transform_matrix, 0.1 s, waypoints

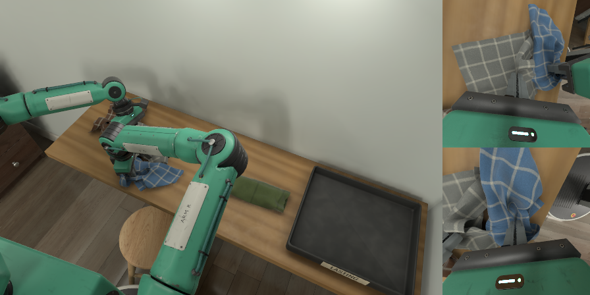R 523 74 22, 3 0 -100, -95 -31 -3, 3. L 639 100 52, -23 -36 -91, -97 15 18, 2. Base. Camera 85 -393 927, 57 18 -80, 31 -95 0
right matrix: 0.312 -0.950 0.031 0.523 -0.950 -0.312 0.003 0.074 0.007 -0.030 -1.000 0.022; gripper: 0.003
left matrix: -0.067 -0.972 -0.225 0.639 -0.923 0.146 -0.357 0.100 0.380 0.184 -0.907 0.052; gripper: 0.002
base: 0.000 0.000 0.000

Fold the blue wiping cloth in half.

right matrix: 0.315 -0.949 0.007 0.517 -0.949 -0.315 -0.002 0.073 0.005 -0.006 -1.000 0.020; gripper: 0.000
left matrix: -0.072 -0.977 -0.201 0.645 -0.925 0.141 -0.353 0.102 0.373 0.160 -0.914 0.055; gripper: 0.000
base: -0.001 0.001 0.000
